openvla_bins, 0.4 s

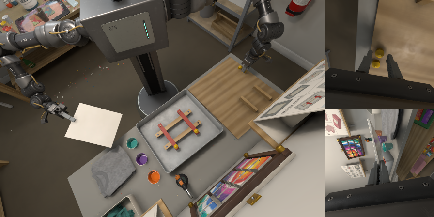R -504 65 827, 87 50 1, -18 29 94, 3. L 552 -265 971, 13 37 92, -79 60 -12, 36. Base. Camera 915, -14 -37 -92

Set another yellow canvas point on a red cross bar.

128 128 128 128 128 128 0 130 133 140 128 128 128 83 128 128 128
